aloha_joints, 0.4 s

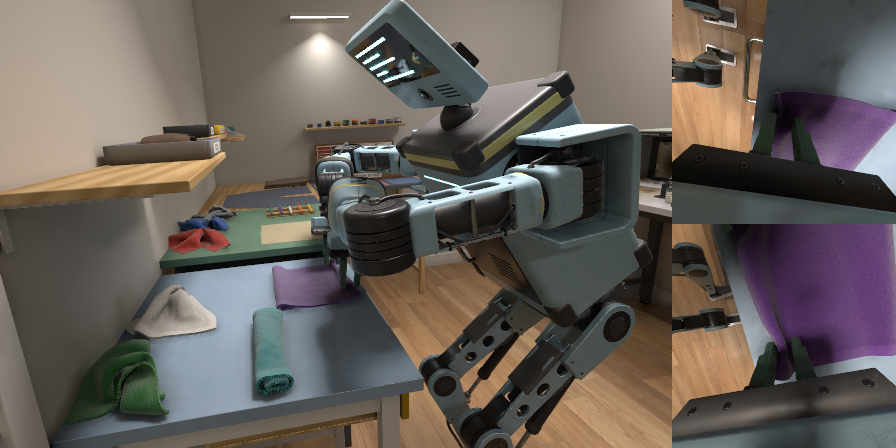R joints 124 62 -100 134 -97 70 -17, 398 -204 794, 8 22 -97, 100 -1 8, 22. L joints 116 10 -91 113 77 -86 13, 386 -46 794, 8 -10 -99, 100 0 8, 23. Torso joints 308. Base. Camera 571 801 1162, -18 -95 -25, -98 20 -5
[2.032, 0.178, -1.589, 1.980, 1.341, -1.499, 0.226, 0.21, 2.159, 1.080, -1.745, 2.344, -1.699, 1.215, -0.297, 0.20, 0.308, 0.000, 0.000, 0.000]

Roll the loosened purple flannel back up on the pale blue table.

[2.048, 0.180, -1.559, 1.964, 1.387, -1.516, 0.204, 0.24, 2.184, 1.076, -1.718, 2.329, -1.637, 1.244, -0.315, 0.24, 0.308, 0.000, 0.000, 0.000]
